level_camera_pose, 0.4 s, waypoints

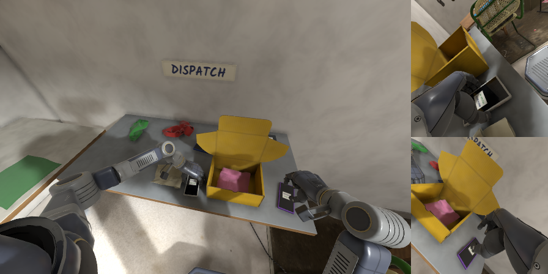R 291 481 257, -1 97 25, -7 -25 97, 21, tips 15 22 124, 15 72 126, 7 44 74, -10 40 66, -21 39 59. L -63 667 396, 0 100 -1, -99 0 15, 62, tips 16 -8 125, 21 -85 126, 4 -85 125, -13 -84 121, -27 -86 109. Base. Head 10 42. Camera 682, 0 67 74, 100 0 0
R573620314499597525493475597021t500500500i500500500m500500500r500500500l500500500 L484667349500600499401500515062t500500500i500500500m500500500r500500500l500500500 B500500500 E500500

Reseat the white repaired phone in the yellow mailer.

Ri500501500l499500500 L484662349500600499401500515048t499473496i500514499m500509498r500504500
